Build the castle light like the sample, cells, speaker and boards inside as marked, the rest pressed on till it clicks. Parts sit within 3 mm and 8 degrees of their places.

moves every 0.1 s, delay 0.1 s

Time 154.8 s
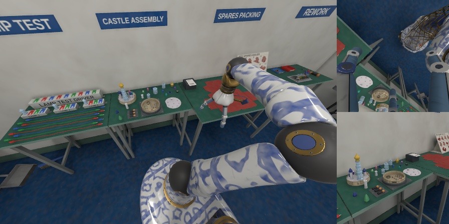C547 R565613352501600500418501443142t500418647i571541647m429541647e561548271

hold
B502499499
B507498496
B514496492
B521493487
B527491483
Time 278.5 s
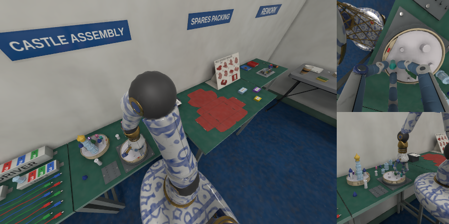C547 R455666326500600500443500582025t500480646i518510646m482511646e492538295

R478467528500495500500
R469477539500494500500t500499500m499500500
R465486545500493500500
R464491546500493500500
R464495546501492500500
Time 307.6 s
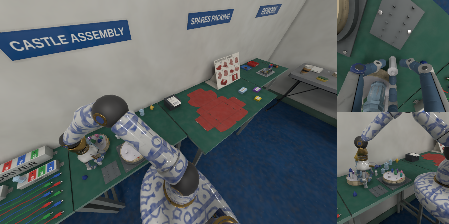C547 R393674311500600499418499442034t500476647i521512647m478513647e458562306

Rt500511500i490494500m511494500
Rt500510495i487492493m514492493
Rt500522487i472484479m528484480
R500498500t500529480i464480467m535479468
R501491500t500529480
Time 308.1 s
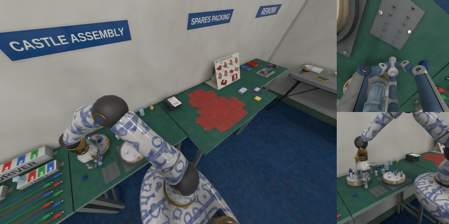C547 R393674311500600499418499442013t500486646i513507646m487508646e458561306

R504482500t500531478i463480464m536479465
R513472498i462479463m537478464
R523466497t500531476i461478461m538477462
R537471501t500532476i460478460m538477461
R546479507500500499500
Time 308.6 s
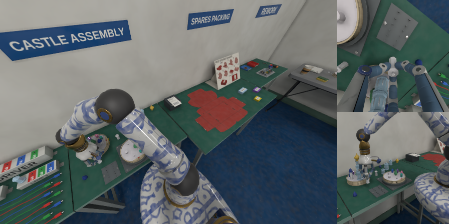C547 R398662311499600500418499442011t500487645i512507646m488508645e466553304

R549487515t500533475i459477458m539476459
R547493524500500499500
R542497533
R536500539
R527502541
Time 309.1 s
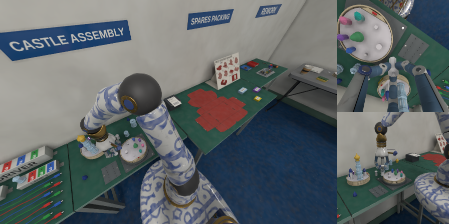C547 R423656321499600500418499442011t500487645i512507646m488508645e485542302

R518504539501500499500
R509507529
R503507518
R501505509
hold
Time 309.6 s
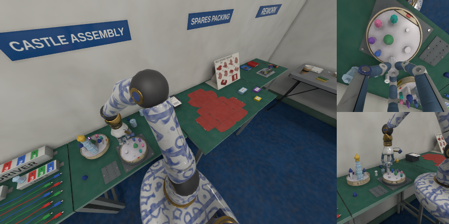C547 R432658339500600500418500442011t500487645i512507646m488508645e488544308

hold
hold
hold
R500505499
R500510499499500501500
R500510500i459478457m539475458
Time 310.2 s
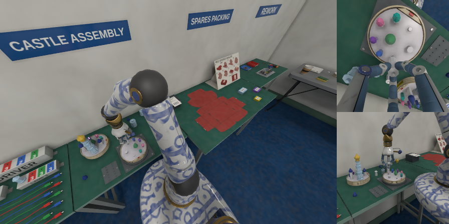C547 R432660339500600500418500443011t500487645i512507646m488508645e487544309

R500508500
R500507500
R500506500
R500505500
R500505500
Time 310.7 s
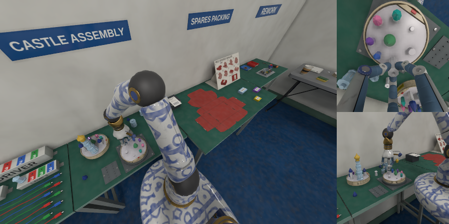C547 R432664339499600499418499442011t500487645i512507646m488508645e485546312

R500507500
R500509499i459477456m540475457
R500511499t500534474i459476456m540476457
R500513500
R499514500i459477457
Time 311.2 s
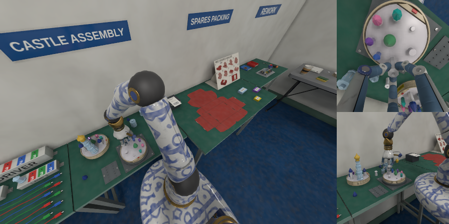C547 R432665340499600500418499442011t500487644i512507645m488508645e485546312

R499515499
R499516499
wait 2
R499509499t500519489i475486483m524486483
R499504499t500501500i499500500m501500500
R499503500t500499500i500500501m500500501
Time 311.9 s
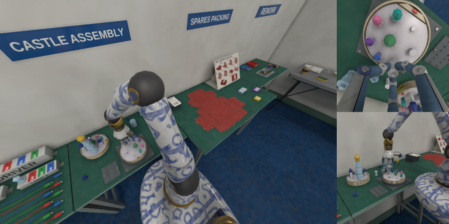C547 R432665340499600500418499443011t500487644i512507645m488508645e485546312

R500502500t500499500i500501500m500501500
Rt500499499i500501499m499501499
R500500499t500498499i501501499m499501499
Rt500494500i506503500m495503500
R499499500t500492502i507504501m494503501
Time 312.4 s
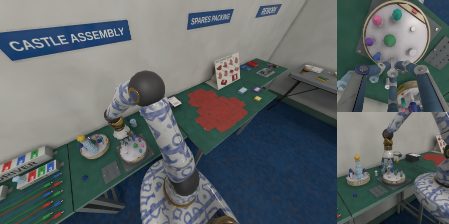C547 R433665339499600500418499442018t500483645i514508645m485509645e485546312

Rt500494502
Ri503502501m497501501
hold
hold
R501492500t500498500i502501500m498501500
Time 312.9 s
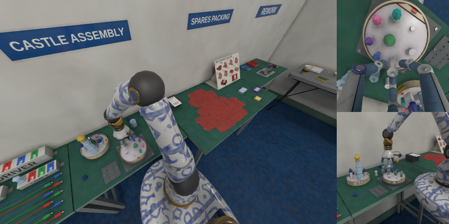C547 R432665339499600500418499442032t500476646i521512646m479512646e485546312

R500482500500501500500
R496471503500505500500
R489465509500512500500
R476473517499522499500
R464487525499530499500
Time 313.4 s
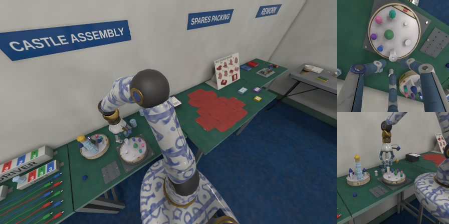C547 R429651342499600500411499454036t500474646i523513646m478513646e488543308

R459504529500534499500
R462518526500534500500
R471529520501530500500
R481534513501525500500
R490529507501517501500
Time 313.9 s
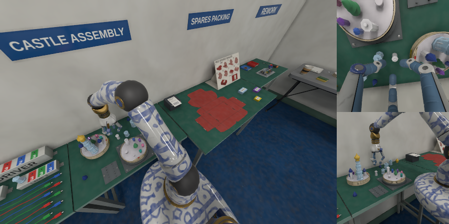C547 R410659355501600499401501512036t500474646i523513646m477513646e472556316

R497520503501510501500
R500511500
hold
hold
hold
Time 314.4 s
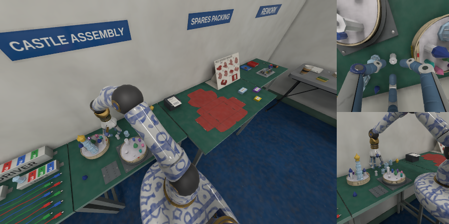C547 R408666356500600500403500525036t500474646i523513646m477513646e467561318

hold
R499508501
R499516502
R499522501
R500524500
R500520500
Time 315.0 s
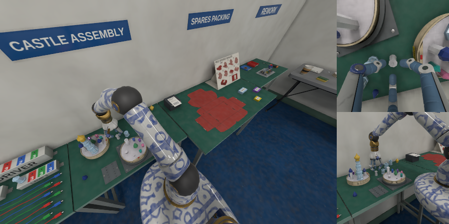C547 R408672357500600500403500525036t500474646i523513646m477513646e465564320

R500513500
R500506499
R500502499
hold
hold
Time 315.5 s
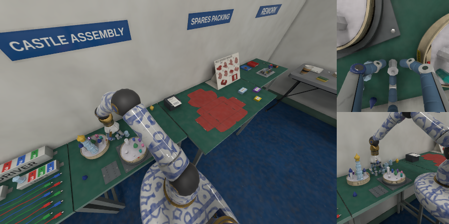C547 R408679356500600500403500525036t500474646i523513646m477513646e463567321

hold
Rt500505500i495498500m504498500
Rt500511500i491495500m509495500
Rt500511500i490494500m510494500
Ri493496500m507496500
Rt500510495i487492493m513493493
Rt500523485i471483477m528484478
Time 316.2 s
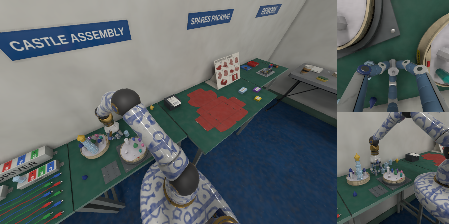C547 R408679356500600500403500525017t500485647i515508647m485508647e463567321

Rt500534474i460477459m539477460
Rt500534474i460477458m539477459
R500495500t500534474i460477457m539477459
R500486499
R501475491500499500500
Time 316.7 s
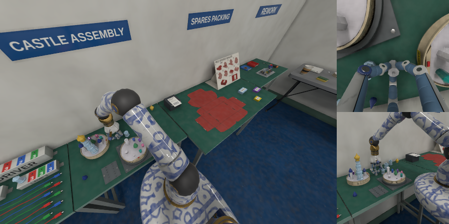C547 R408678356500600500403500525012t500487645i513507645m488507645e463567321

R503467479500498500500
R508467467500497500500
R515475458500496500500
R523484454500495499500
R531491455499495499500
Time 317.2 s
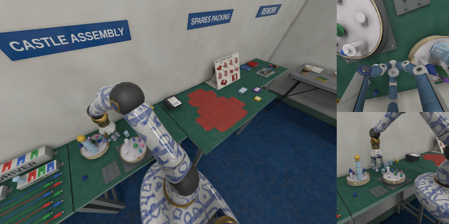C547 R412663343499600501402499521012t500487645i512507645m488508645e471553311

R540496460499495499500
R546499468499495499500
R548501475499496499500
R548503484500497499500
R540506491500498499500
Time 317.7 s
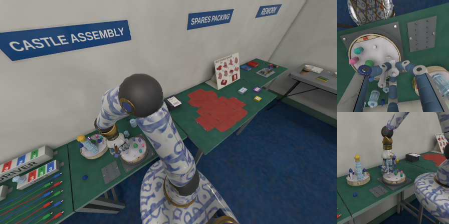C547 R433661322499600500401499512012t500487645i512507645m488508645e486540298

R527508497499498499500
R515507500
hold
R501500500
hold
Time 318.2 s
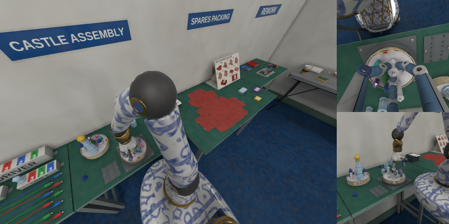C547 R446664320500600500400500509012t500487645i512507645m488508645e492538295

hold
hold
R500505500
R500510499
R500510499
R501508500
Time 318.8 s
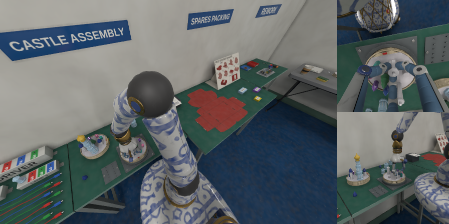C547 R446667320501600500400501509012t500487645i512507645m488508645e490539297

R501506500
R500506500
R500506500
R500505500
R500506500
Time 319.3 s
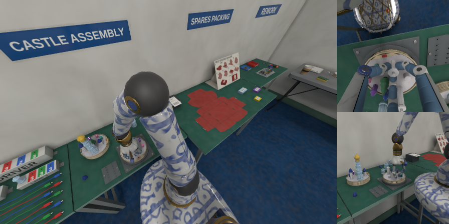C547 R446670320500600500400500509011t500487644i512507645m488507645e488540299

R499508500
R500509500500500500500
R500511500
R499513500
R499514500
R499514500
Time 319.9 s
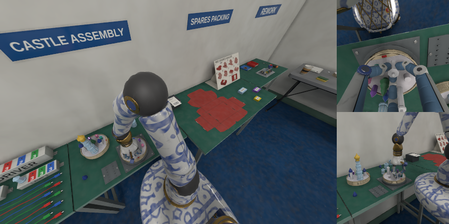C547 R446670320500600500400500509011t500488644i512507644m488507644e487540300

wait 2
R500509500t500518489i476486484m524486484
R500504500t500500501i499500500m501500500
R500503500t500499500i500500501m500500501
R500502500t500499500i500501500m499500500
Rt500499499i500500499m499500499
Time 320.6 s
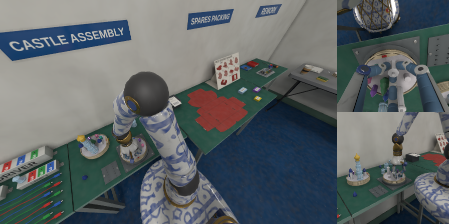C547 R446670320500600500400500509016t500485645i514508645m486508645e488540299

R500500500t500498499i501501499m499501499
Rt500497499i502501499m498501499
R500499500m498501500
Rt500499500m499501500
Rt500498501i502501501m498501501
Rt500496502i503502502m497502502
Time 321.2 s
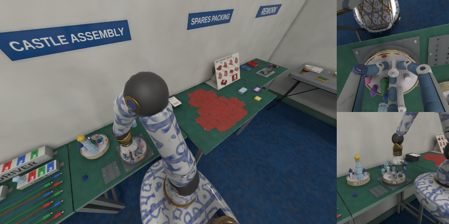C547 R447670320500600500400500509023t500481644i517510644m483510644e488540299

Rt500496502i504502502m497502502
Rt500494502i505503502m495502502
Rm496502501
hold
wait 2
R500491500
